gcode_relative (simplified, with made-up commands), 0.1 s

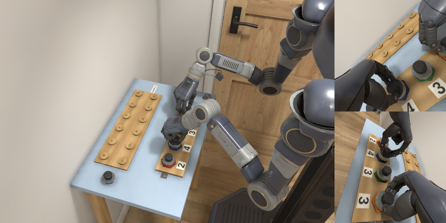R 442 -147 55, -1 0 -100, 41 91 0, 23, tips 14 28 124, 24 66 125, 6 66 125, -10 40 59, -21 40 53. L 443 21 59, -1 0 -100, -99 11 1, 23, tips 16 -27 124, 24 -65 126, 6 -65 125, -10 -40 59, -21 -40 53. Base. Camera 257 710 935, 21 -67 -72, -95 -30 0

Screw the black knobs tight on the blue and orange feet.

T1 G91 G1 X0.0 Y0.0 Z0.0 A-0.2 B0.0 C-10.6 S8.3
T2 G91 G1 X0.0 Y0.0 Z0.0 A0.3 B0.1 C-10.8 S8.5
T2 M100 (little) -0.3 -0.8 -1.8
